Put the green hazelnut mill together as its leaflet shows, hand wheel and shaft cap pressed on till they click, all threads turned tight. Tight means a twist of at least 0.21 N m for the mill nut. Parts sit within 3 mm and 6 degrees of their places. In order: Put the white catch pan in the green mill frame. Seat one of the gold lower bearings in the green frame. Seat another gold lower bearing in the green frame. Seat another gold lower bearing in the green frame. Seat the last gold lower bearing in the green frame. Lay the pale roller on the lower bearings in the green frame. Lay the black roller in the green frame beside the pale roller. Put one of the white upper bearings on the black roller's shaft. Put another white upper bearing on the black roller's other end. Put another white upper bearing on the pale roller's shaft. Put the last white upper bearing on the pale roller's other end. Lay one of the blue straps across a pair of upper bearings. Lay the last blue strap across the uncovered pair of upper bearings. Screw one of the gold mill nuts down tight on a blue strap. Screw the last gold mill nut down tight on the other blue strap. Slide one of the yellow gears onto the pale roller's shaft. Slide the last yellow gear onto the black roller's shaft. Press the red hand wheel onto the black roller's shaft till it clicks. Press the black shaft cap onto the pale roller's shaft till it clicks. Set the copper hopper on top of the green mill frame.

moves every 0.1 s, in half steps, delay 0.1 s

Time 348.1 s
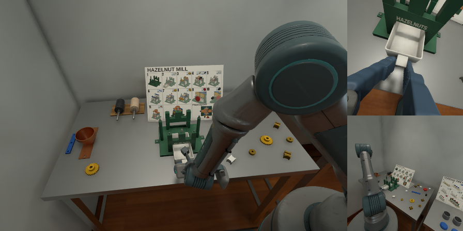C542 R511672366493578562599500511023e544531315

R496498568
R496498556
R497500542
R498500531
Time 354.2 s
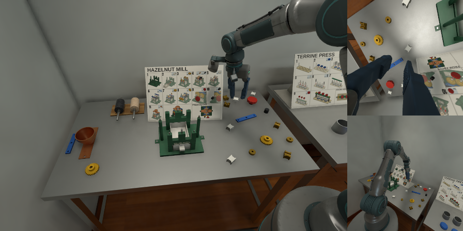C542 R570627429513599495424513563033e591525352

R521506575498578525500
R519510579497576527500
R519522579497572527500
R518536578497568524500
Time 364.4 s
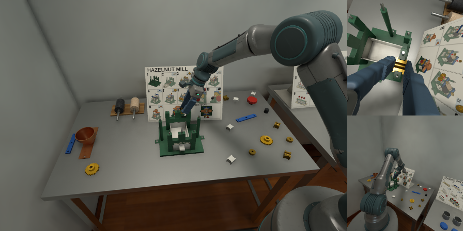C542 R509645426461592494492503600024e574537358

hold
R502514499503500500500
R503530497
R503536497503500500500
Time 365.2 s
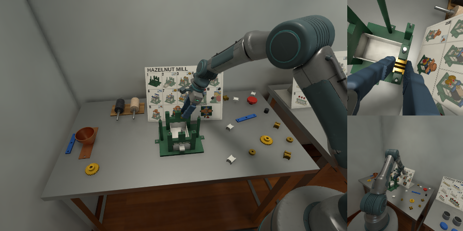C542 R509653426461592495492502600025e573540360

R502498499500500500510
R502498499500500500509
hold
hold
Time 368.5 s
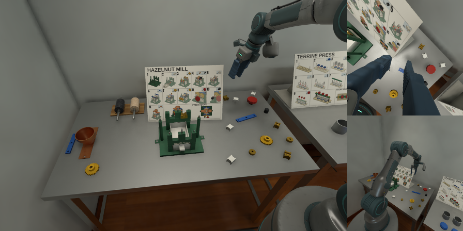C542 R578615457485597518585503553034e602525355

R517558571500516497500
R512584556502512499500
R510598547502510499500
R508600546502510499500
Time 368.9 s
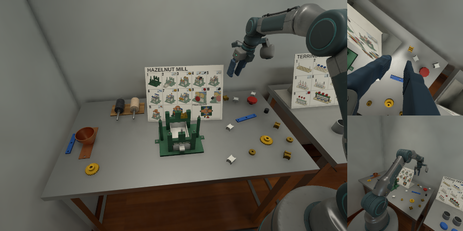C542 R582626473489598519591502542034e601539369

R507602544502510499500
R507602544502510499500
R509600543502510499500
R509594540502510499500
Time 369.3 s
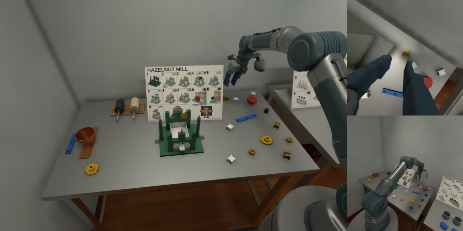C542 R583648483492598519594501535034e600556380

R507574529502506499500
R503552516502504499500
R502526506
hold
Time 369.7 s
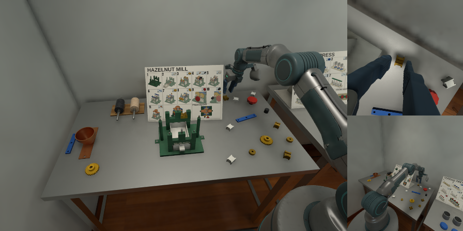C542 R585664490494598520595500530034e600572386

R502498499
R500498497
hold
hold
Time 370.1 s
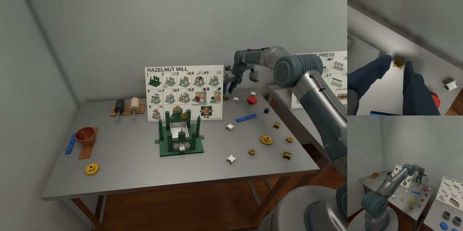C542 R585666490494598520595500530034e600574387

hold
hold
hold
R499496496
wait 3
R500522494500502500506
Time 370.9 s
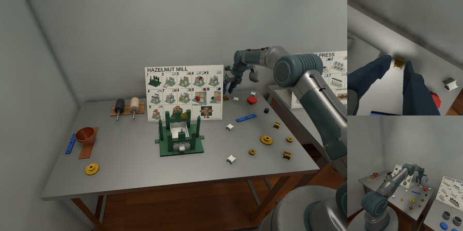C542 R584666490494598520595500530034e599573387

R499544493
R498554491498502501500
R498540494
R499522496
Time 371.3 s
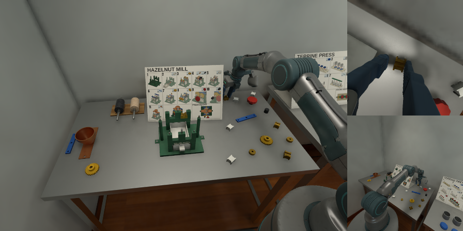C542 R584675489494598519596501529040e599577388

R500506497
hold
hold
R500496497500500500460
hold
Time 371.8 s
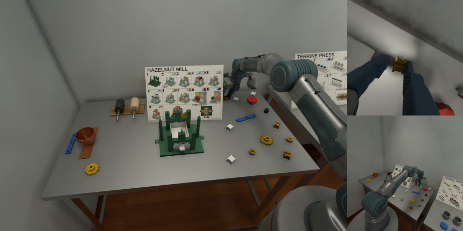C542 R584677489493598520596501529040e599579388

hold
hold
hold
hold
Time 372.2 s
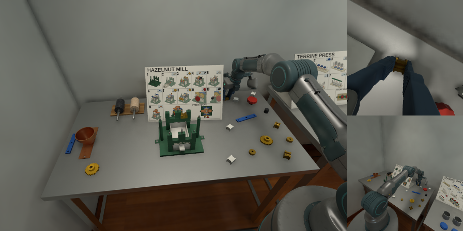C542 R584677489494598519596501529024e599579388

R502484493
R507462486
R509434476
R509414462500498500500
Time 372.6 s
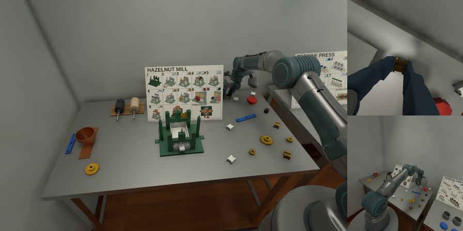C542 R585672488494598520596501529025e599575387

R502404453500494500500
R495400449497490500500
R489398448497488500500
R489398448497490500500
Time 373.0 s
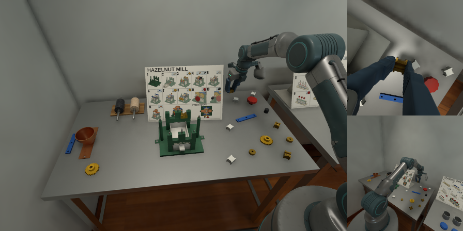C542 R585653479493598519594500533025e600556379

R488398447498490501500
R486398448498488501500
R485404444497486500500
R483416438496486501500
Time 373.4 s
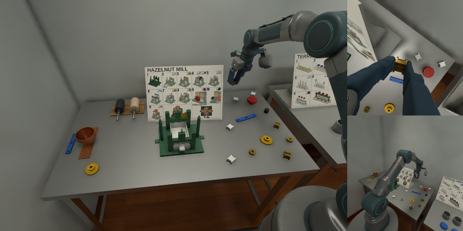C542 R582632468491598519591501541025e601539368

R475440426497482503500
R469468413497478503500
R462490403496474501500
R454502399496470501500
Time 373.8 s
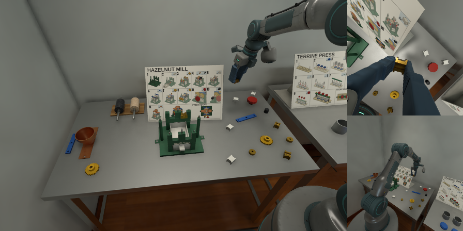C542 R576623449487598515583503555025e600524353

R447506400497468503500
R441508403497466503500
R434508409496466501500
R425508417494464502500
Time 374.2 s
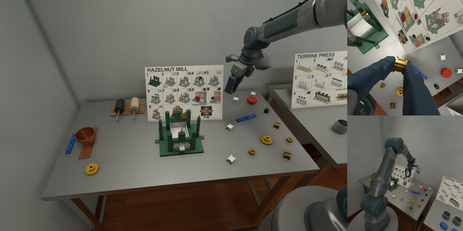C542 R566624432484598510570504571025e598518344

R415510428495462504500
R409510439495460504500
R401510454495460504500
R396510469495460504500
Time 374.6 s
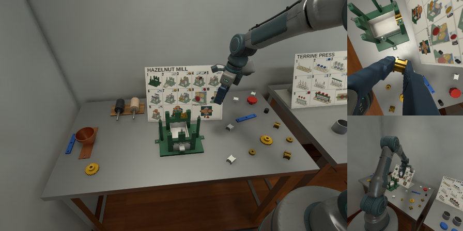C542 R548627418481598502548507588025e592516340

R393510482495460504500
R394508495495462504500
R393508509497464503500
R394508519498466504500
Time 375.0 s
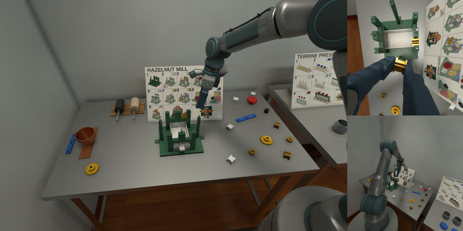C542 R525630415480598493521511597025e582522344

R396508527498470504500
R401508533498472504500
R413516534498474504500
R432532528498480504500
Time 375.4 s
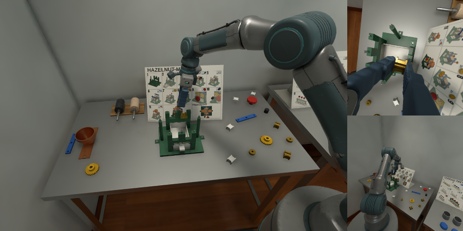C542 R503632421482597487499513599025e568537354

R458542519500488503500
R481544509500494503500
R497530503
R503512500
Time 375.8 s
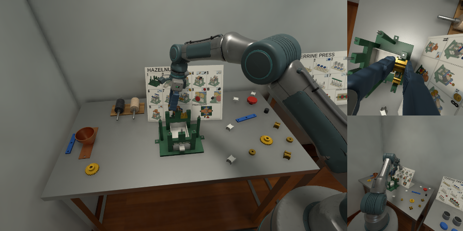C542 R495641424482597484490514598025e560550360

hold
R503496497
hold
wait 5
R502502499
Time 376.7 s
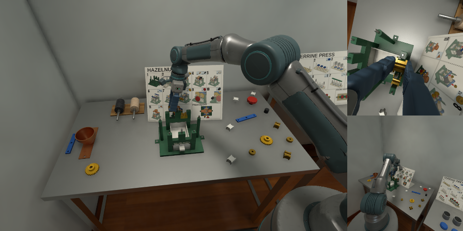C542 R495642425481597485490514599025e560551361

R503506500
R503508500
R503504497
R503502495
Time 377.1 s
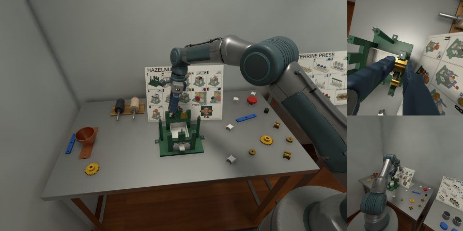C542 R495644425481597485490514599025e560552361

R503500492
R502500493508500501500
R502500496515500502500
R503500497517500501500
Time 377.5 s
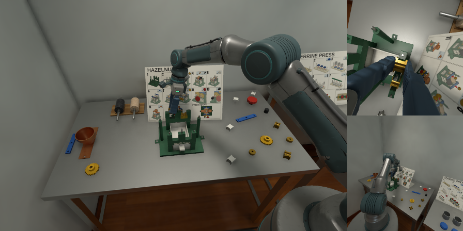C542 R495645424481597488490510599025e560550360

R503502497514500501500
R502502499
hold
hold
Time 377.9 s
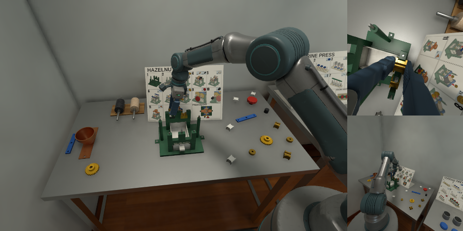C542 R495646424480598496490502599025e561545357

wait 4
R503494497
hold
R504496499
hold
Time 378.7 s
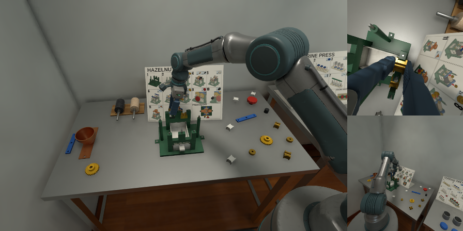C542 R495646424480598496490502599025e561546357

hold
R503512497503500500500
R503530497506500500500
R503536497
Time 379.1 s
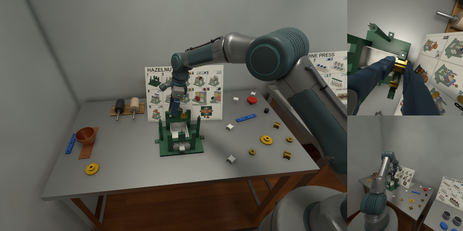C542 R495647424480598497490501600025e561546357

R502530499
R502516499
hold
hold
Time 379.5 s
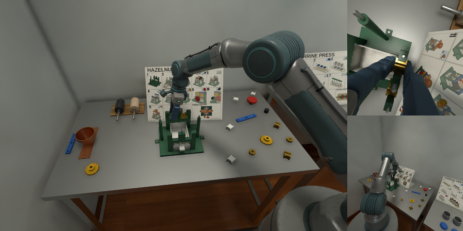C542 R495654424480598498490500600025e560548358

R503498497500500500510
R503498497500500500509
hold
hold
hold
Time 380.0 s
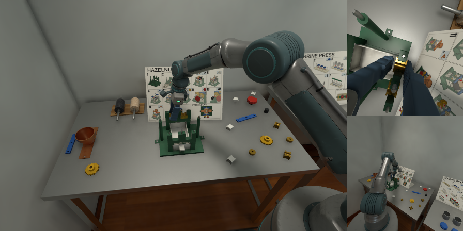C542 R495654424480598498490500600034e560548358

hold
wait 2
R502466499
R503434500
R514412501500498500500
